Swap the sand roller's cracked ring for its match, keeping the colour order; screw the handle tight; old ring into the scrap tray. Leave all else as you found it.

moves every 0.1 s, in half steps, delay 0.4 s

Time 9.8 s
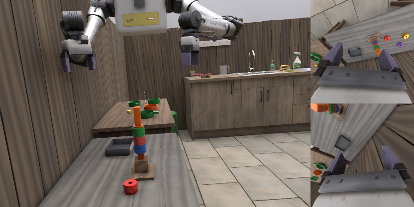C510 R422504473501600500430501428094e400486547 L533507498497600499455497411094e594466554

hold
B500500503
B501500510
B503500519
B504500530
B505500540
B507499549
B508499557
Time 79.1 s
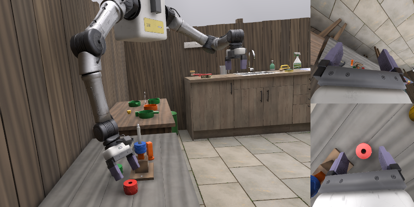C510 R464601445543585470442500418080e435480467 L609519580499600497551498414094e594478662

R505538494
R506556500
R500560500
R497550500
R500534497
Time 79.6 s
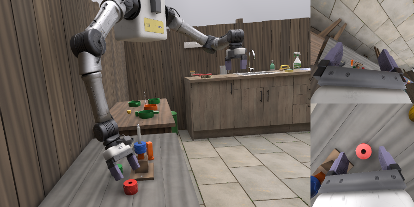C510 R464601444543585470442500419080e435481467 L609519580499600497551497414094e594478662

R501518499
hold
hold
R499500499499500501460
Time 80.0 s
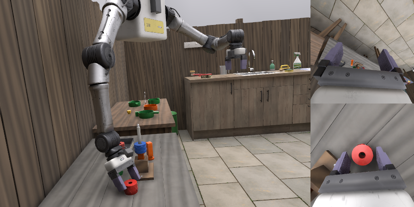C510 R464612444543585470442501418068e442493476 L609519580499600497551498414094e594478662

R500500500500500500460
R500500500500500500460
hold
R501500499500500500460
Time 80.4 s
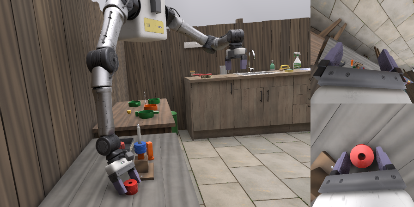C510 R464615444543585470442500418068e444496479 L609519580499600497551497414094e594478662

R500500500500500500460
R500500500500500500490
R500500500500500500490
R500500500500500500490
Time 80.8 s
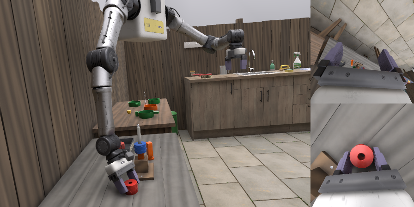C510 R464615444542585470442500418054e444496479 L609519580499600497551497414094e594478662

hold
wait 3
R500478500e489472473
R500450500
R499418499
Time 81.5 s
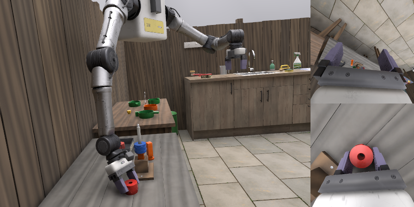C510 R464615444542585470442500418053e444496479 L609519580499600497551497414094e594478662

R500398506500502500500
R505388515501508499500
R508388524501514499500e462394450
R508392532501520499500
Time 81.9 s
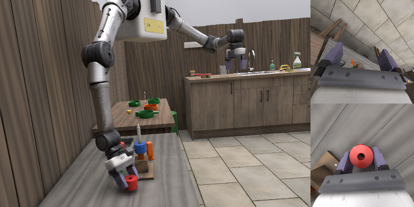C510 R464609444542585469442500419053e441491474 L609519580499600496551497414094e594478662

R508396538500524500500
R507398542500526500500
R508400544500526500500
R507408556500526500500
